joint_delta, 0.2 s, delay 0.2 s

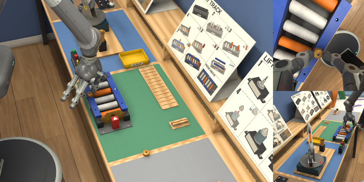R joints -22 26 -23 121 2 45 115, 492 4 74, -7 -3 -100, -73 -68 7, 19, tips 0 -23 176, 30 119 161, 0 19 178, -30 117 163. Torso joints 732. Base. Camera 610 -1245 1238, 5 73 -68, 100 -6 1

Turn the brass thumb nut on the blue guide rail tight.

R479506468501536504603484t500523490i500488509m500468484r500489508 B500500500
